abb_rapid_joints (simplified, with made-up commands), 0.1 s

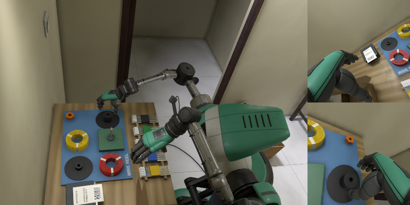R joints 18 99 12 112 69 -77 62, 538 -455 88, 0 -1 -100, 81 -59 0, 66, tips 15 6 125, 21 87 126, 4 88 125, -12 88 122, -28 90 109. L joints 154 22 -83 94 -82 99 -107, 472 -13 318, 0 0 -100, -100 0 0, 96, tips 15 12 123, 21 -106 124, 4 -106 125, -13 -107 122, -28 -104 102. Torso joints 99. Base. Camera 741 538 1154, -29 -66 -69, -95 27 15
T_ROB_R: MoveAbsJ [18.0,98.7,11.6,112.1,69.4,-77.5,61.5], v10, fine, tool0;
T_ROB_R: g_MoveTo 66.0;
T_ROB_R: Set_thumb [15.0,6.4,124.5];
T_ROB_R: Set_index [21.0,87.1,125.7];
T_ROB_R: Set_middle [4.1,87.7,125.4];
T_ROB_R: Set_ring [-12.4,88.2,121.7];
T_ROB_R: Set_little [-27.6,89.8,109.0];
T_ROB_L: MoveAbsJ [154.0,21.8,-83.0,93.6,-82.3,99.3,-107.1], v10, fine, tool0;
T_ROB_L: g_MoveTo 96.0;
T_ROB_L: Set_thumb [15.1,12.0,123.1];
T_ROB_L: Set_index [21.1,-105.7,124.2];
T_ROB_L: Set_middle [4.0,-106.2,125.3];
T_ROB_L: Set_ring [-12.5,-106.9,121.5];
T_ROB_L: Set_little [-28.1,-104.4,102.2];
Set_torso [98.9];
Set_base [0.0,0.0,0.0];

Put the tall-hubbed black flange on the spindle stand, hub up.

T_ROB_R: MoveAbsJ [17.2,98.8,11.3,112.4,68.8,-76.7,62.3], v40, fine, tool0;
T_ROB_R: g_MoveTo 66.2;
T_ROB_R: Set_thumb [14.6,5.9,124.1];
T_ROB_R: Set_index [21.0,87.3,125.7];
T_ROB_R: Set_middle [4.0,87.5,125.3];
T_ROB_R: Set_ring [-12.5,88.3,121.7];
T_ROB_R: Set_little [-27.9,89.6,109.0];
